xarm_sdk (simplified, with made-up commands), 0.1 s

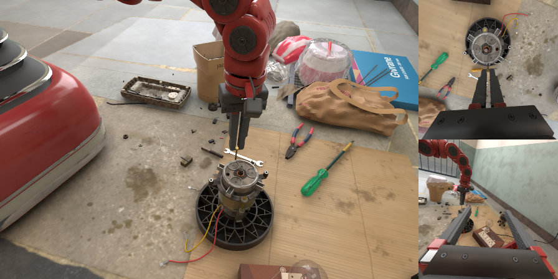R 677 -183 389, 32 94 -7, 93 -30 21, 80. L 640 227 195, 2 -1 -100, -78 -63 -1, 6. Camera 772 -127 572, -35 62 -70, 86 51 2
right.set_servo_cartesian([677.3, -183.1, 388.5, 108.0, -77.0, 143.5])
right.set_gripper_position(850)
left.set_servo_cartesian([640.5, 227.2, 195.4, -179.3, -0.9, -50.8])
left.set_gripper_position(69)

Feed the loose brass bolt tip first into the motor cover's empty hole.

right.set_servo_cartesian([677.2, -183.1, 388.5, 108.0, -76.9, 143.5])
left.set_servo_cartesian([639.9, 226.6, 191.6, -179.3, -0.9, -50.8])
left.set_gripper_position(0)
